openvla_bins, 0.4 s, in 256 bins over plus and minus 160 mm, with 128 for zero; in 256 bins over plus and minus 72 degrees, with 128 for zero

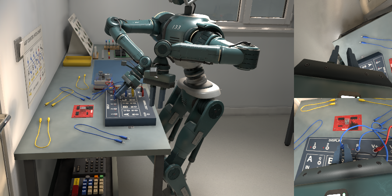R -146 -18 1530, -69 72 1, -37 -36 86, 9. L 34 23 1168, -11 97 23, -84 -22 50, 26. Base. Camera 628, 4 -93 -36

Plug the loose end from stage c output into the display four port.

126 128 128 128 128 128 0 128 128 128 128 128 128 59 128 128 128
